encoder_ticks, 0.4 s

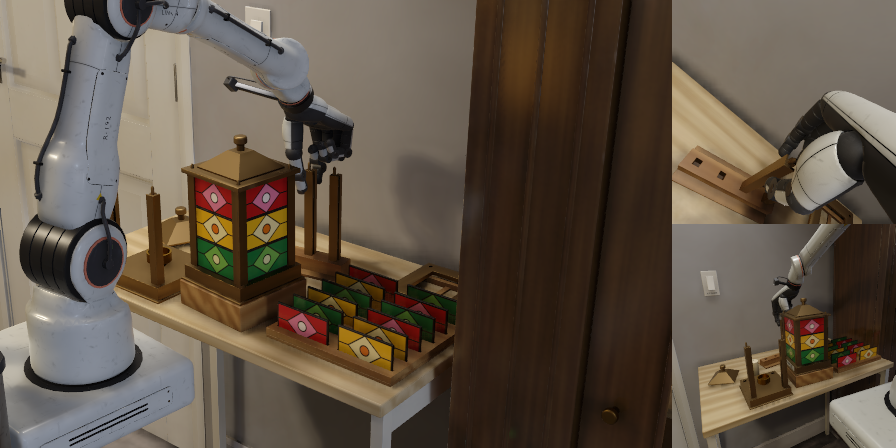R joints -9 11 108 0 27 -16, 667 133 189, 2 0 -100, 97 24 2, 18, tips 22 38 177, 21 95 178, 9 61 105, -14 57 93, -30 56 85. Torso joints 477. Base. Camera -649 -1172 850, 68 63 -38, 69 -73 1
1941,2168,3275,2043,2360,1863,18,22,38,177,21,95,178,9,61,105,-14,57,93,-30,56,85,477,0,0,2048

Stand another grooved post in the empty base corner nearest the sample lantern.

1941,2167,3275,2042,2359,1864,6,22,49,177,22,84,178,9,61,106,-14,57,94,-30,55,85,478,0,0,2048
